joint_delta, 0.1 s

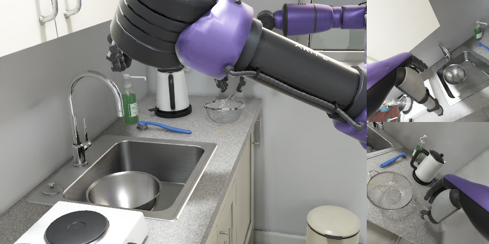R joints 77 96 -75 103 86 -52 10, 648 -806 111, 0 0 -100, 100 0 0, 48, tips 26 45 218, 37 119 219, 7 119 219, -22 120 213, -48 124 191. L joints 120 23 -80 106 83 -98 81, 662 47 440, 0 0 -100, -100 0 0, 168, tips 26 19 216, 37 -182 218, 7 -183 219, -22 -184 213, -49 -181 180. Torso joints 478. Camera 262 1060 695, 30 -88 -37, -95 -30 -6

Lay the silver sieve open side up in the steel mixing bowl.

R492501494499498515500501t500500500l500501500
